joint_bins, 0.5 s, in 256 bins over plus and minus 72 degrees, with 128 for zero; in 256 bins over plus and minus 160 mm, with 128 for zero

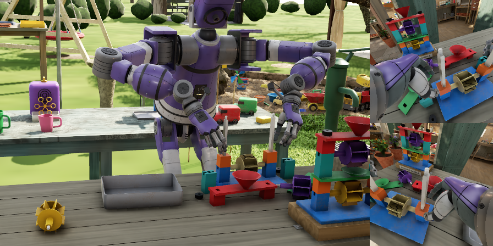R joints 116 57 -105 117 47 -41 86, 525 -112 137, -1 41 -91, 100 4 0, 44, tips 15 17 124, 24 76 125, 7 76 125, -10 40 66. L joints 125 58 -113 119 48 -40 88, 522 124 146, -1 -38 -92, -100 3 0, 42, tips 15 -19 124, 24 -76 125, 6 -76 125, -10 -40 66. Torso joints 383. Base. Camera 2098 -792 665, -91 32 -25, 32 95 4

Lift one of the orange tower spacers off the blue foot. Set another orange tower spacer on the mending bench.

128 128 128 128 128 128 128 117 128 128 128 128 128 128 128 128 128 128 128 128 123 127 131 131 118 123 141 116 128 128 128 128 128 128 128 128 128 128 128 128 128 128 128 128
